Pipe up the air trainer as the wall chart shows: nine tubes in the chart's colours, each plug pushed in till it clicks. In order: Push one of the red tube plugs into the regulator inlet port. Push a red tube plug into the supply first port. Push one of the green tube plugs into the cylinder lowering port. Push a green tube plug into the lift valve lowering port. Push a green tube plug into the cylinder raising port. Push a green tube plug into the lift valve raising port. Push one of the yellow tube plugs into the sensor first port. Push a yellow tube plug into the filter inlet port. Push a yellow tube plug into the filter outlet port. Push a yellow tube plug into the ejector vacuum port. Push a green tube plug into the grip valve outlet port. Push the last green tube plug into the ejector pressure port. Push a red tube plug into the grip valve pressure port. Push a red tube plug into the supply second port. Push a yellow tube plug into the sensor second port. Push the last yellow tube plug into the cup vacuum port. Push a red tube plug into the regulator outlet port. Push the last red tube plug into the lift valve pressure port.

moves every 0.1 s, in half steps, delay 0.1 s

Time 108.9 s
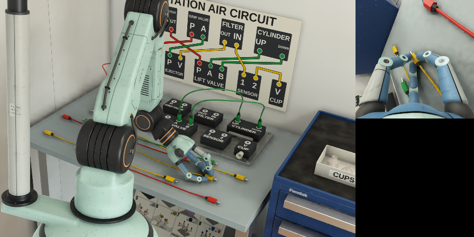C529 R534727573574559469445580523013t500485646i514504645m486503645e484605581

Rt500519488i471488480m528488479
Rt500515490i473491481m526491481
hold
hold
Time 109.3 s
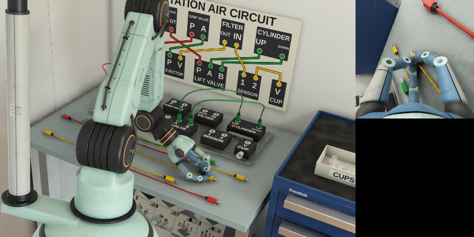C529 R534728573574559469445580523003t500493642i511501643m490500644e484605581

R500486500t500514491m527491480
R501464503502500501500
R501434503506506509500
R501416503513512521500
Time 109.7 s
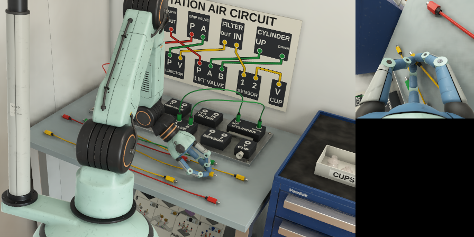C529 R534722574573561469444580524002t500494642i511502644m490501644e484601577

R500426507524520533500
R499448512532526541500
R502464518538528543500
R504474519541528540500
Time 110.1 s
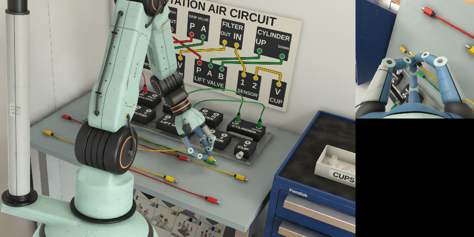C529 R533708575550583474432556547002t500495642i511502644m490501644e481584554

R505478521541530533500
R505482521540530530500
R504486519540530527500
R504486519539530524500
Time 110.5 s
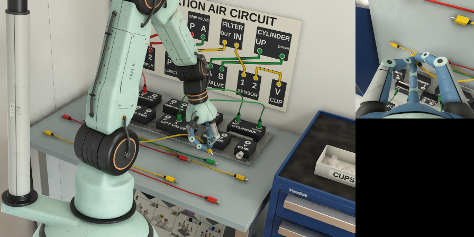C529 R534704581521598497438516577002t500495642i511502644m490501644e480579540

R505488521537530520500
R506490519535530519500
R508490520535530519500
R507490522536530518500
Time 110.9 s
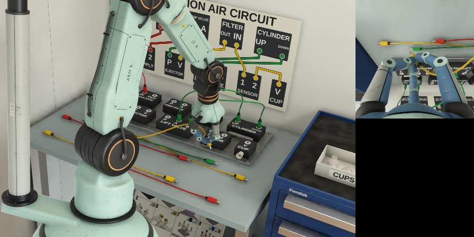C529 R535702586508598520457485589002t500495642i511502644m490501644e481578537

R506492523536530518500
R508492524536528518500
R510492528538528516500
R512494532539528514500
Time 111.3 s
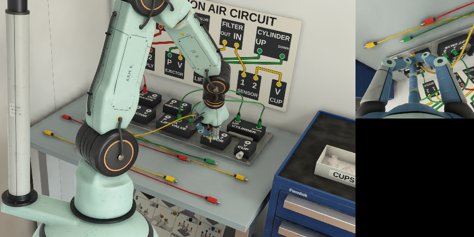C529 R536700592503589545480457588002t500495642i511502644m490501644e484579537

R510498538537526513500
R512504547535524512500
R513518569530520509500
R514532589523514506500
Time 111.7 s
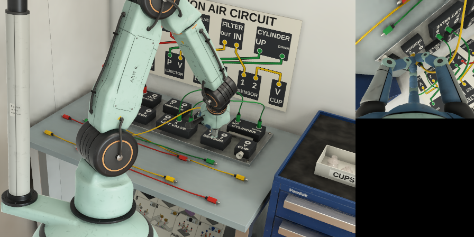C529 R539700601505577563498437577002t500495642i511502644m490501644e489580539

R512538593512508503500
R506538584506502502500
R502528562
R501518542
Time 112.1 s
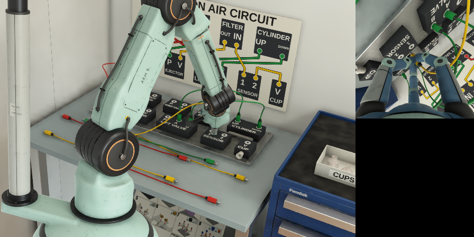C529 R541707620506572569503431572002t500495642i511502644m490501644e498588550

R500510522
R499504512
R499502504
hold
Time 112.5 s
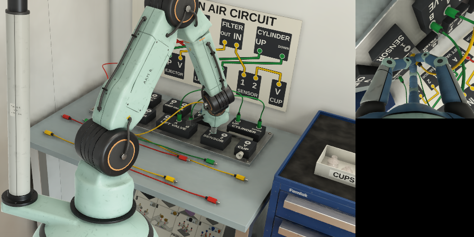C529 R541709624506572569503430572002t500495642i511502644m490501644e500591554

hold
R499500502
hold
R500500500
hold
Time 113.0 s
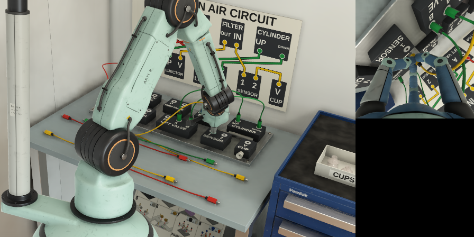C529 R541709625506572569503430572002t500495642i511502644m490501644e500591554

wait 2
R502508501498500499500
R502514501497498498500
R501514503
R501512503
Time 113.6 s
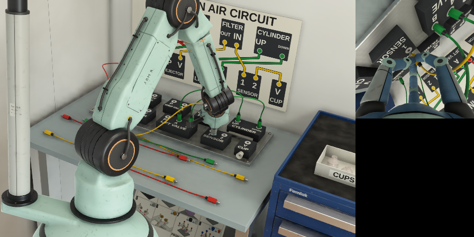C529 R541711625506573568502431573002t500495642i511502644m490501644e501592556

R500512500
R500510500
R500508500
hold
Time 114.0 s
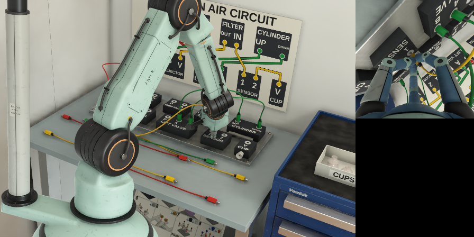C529 R541713625506573569502431573001t500495641i511502644m490502644e502593556

R500504500
hold
hold
R500508500
R500514500
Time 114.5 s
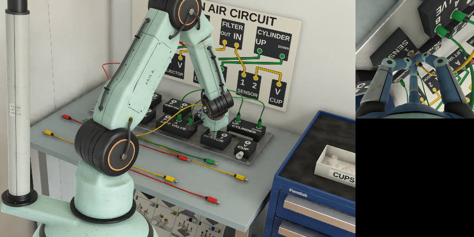C529 R541713625506572569502431573001t500496641i511502644m490502644e502593557

R500516500
R501518498
R501520498
R500522500i474487480m526488480
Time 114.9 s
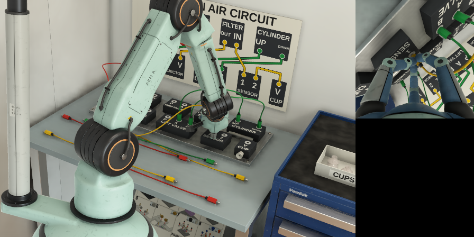C529 R541715625506572569501431572001t500497640i511504644m490503644e504594558

hold
hold
hold
R502506501t500507495i477488482m523489482
R502500501t500497501i488495492m512496492
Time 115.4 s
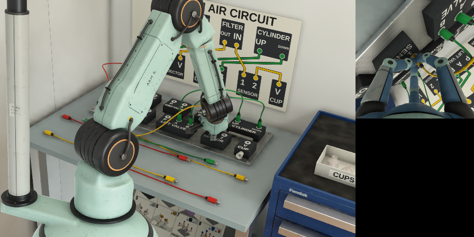C529 R541716624506572569501431572000t500498640i511504644m490504644e504595558

R502496501t500485505i503504500m497504500
R500494500t500481506i508507502m491508502
R500494500i509509503m490510503
Ri509509503m490509503
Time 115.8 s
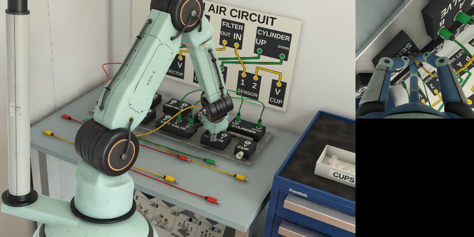C529 R541715624506573569502431573011t500486644i513505644m488505644e503594557

Rt500493503i504504502m496503502
R500502500t500493503i501500501m499500501
R499500497t500492503i499498500m501499500
R499492487t500492503
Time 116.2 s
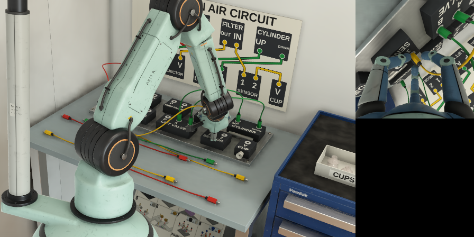C529 R541714625506573569502431573028t500482645i521512647m480512647e503594557

R498478474t500491503
R495452453
R491430436501500503500t500501500
R473428436501506513500t500504499
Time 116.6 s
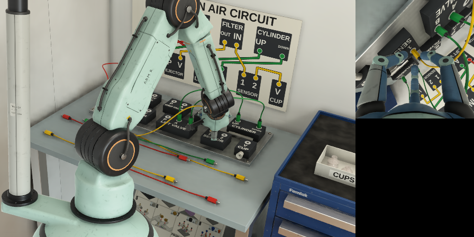C529 R541707617506573569502431573032t500473648i520511647m480511647e497586548

R457438449499510526500
R444456472497514539500
R435476492493518549500
R432492507490518554500
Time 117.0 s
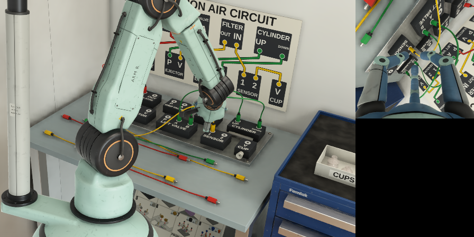C529 R532696608499573568519433572030t500477647i520511647m480511647e488581540

R429502515487518554500
R429510519483520556500
R428514521479518556500
R427516523474518555500
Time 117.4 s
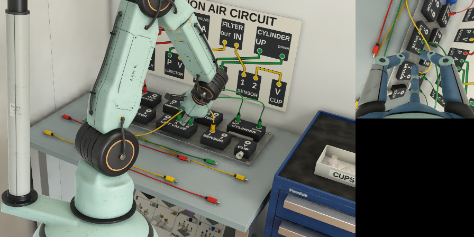C529 R514696610476575561557460572029t500477647i520511647m480511647e487581542

R429516526471518553500
R429518526467518552500
R429518526465518548500
R429518526461520546500
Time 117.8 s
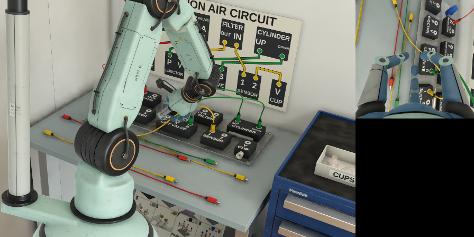C529 R500699615456575550573497568029t500477647i520511647m480511647e489584548

R430520525460518545500
R430522525456518543500
R432522526454518539500
R430522528451518537500
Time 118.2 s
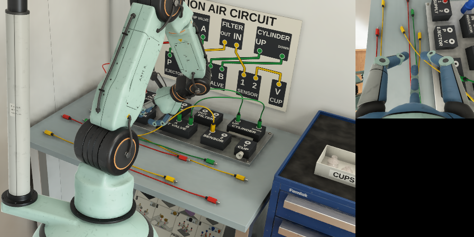C529 R482704620436570532575546548029t500477647i520511647m480511647e492591561

R430524528450518534500
R429532526448516530500
R427538525448514527500
R431544523457512521500
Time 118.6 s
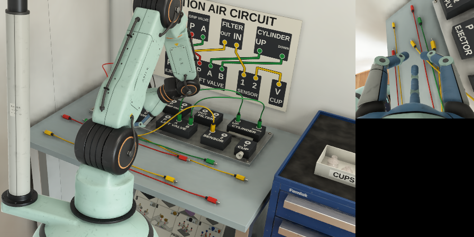C529 R466710626423563515564575515029t500477647i520511647m480511647e491601575

R440550517468510515500
R460544509483506508500
R475534505
R487518501
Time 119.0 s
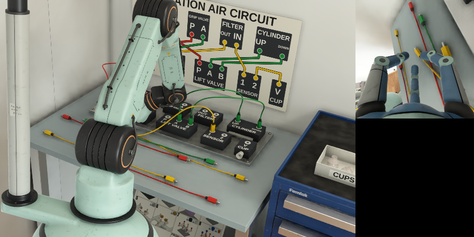C529 R455719628418558506557582495029t500477647i520511647m480511647e490609583

R496508499
hold
hold
hold
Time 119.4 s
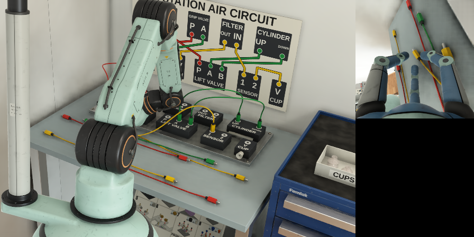C529 R453721629418557507557582495029t500477647i520511647m480511647e490611584

R489506498501504498500t500504499i496498499m503498499
R478512497502508497500t500511496i487493494m513493494
R475516498501508498500t500504498i495497498m505497498
R479520498501506498500t500510495i487493493m513492493
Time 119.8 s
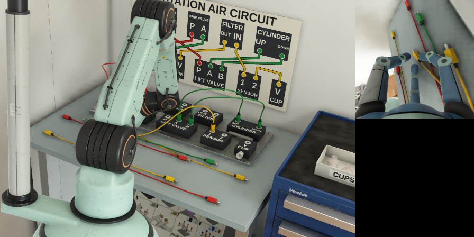C529 R450724628419558511558581494012t500485644i512506644m488507643e488610584

R487518501t500499501i501501501m499501501
R494514501t500502500i497499500m502499500
R499508502t500497502i502503502m498503502
R499504504t500492501i507506502m494506502
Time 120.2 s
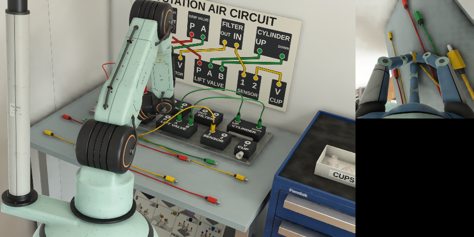C529 R448726628420559512558581493010t500486644i511504644m488504643e487611586

R499500504t500488502i511508503m490508503
R498498503i511508503m490509503
R499498504i510508502m492506502
R499498504i509507502m493506502
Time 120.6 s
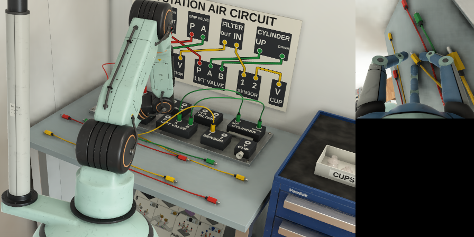C529 R448726629420559512558581493031t500474646i520510646m480510646e487612586

R498494503i508507502
R500488500t500505500i500501501m502501501
R509484497i497499500m504498500
R516482494i495497500
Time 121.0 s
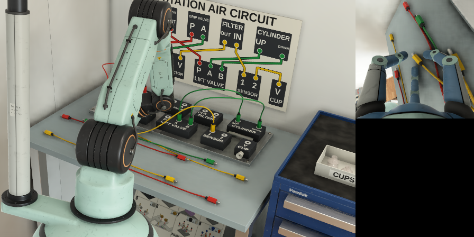C529 R448724629420559512558581493034t500477646i523513647m478513647e487610584

R518492491t500504500i495497500m505497500
R518504491i496497500m504497500
Rt500501500i498499500m501499500
R506502499t500505498i493496497m507496497
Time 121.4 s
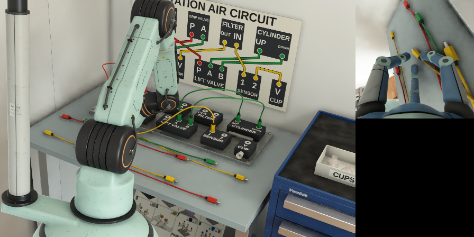C529 R452723628420559512558581493024t500481646i519511647m483510647e488609583

Rt500501500i499500500m501499500
Rt500505498i493496497m507496497
Rt500508497i490494495m511494495
Rt500498501i500500501m498501501
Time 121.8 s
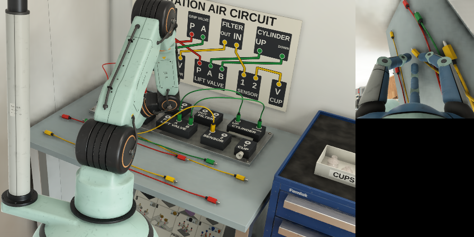C529 R452723628420559512558581493015t500484645i514508645m487507645e489609583

R497500501499500497500t500491502i508505502m491506502
R492498502497496486500i511506504
R488496504496494473500t500493501
R482494505496492463500
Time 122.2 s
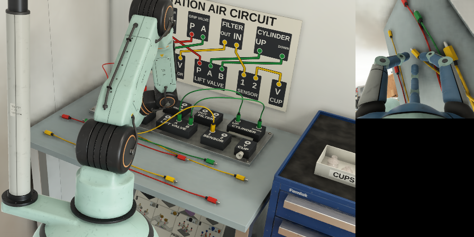C529 R451723628424565510564576493027t500478646i518511646m482511646e487608583

R482496505497490459500
R481500506497490459500
R484506506496494466500
R492514504499496480500
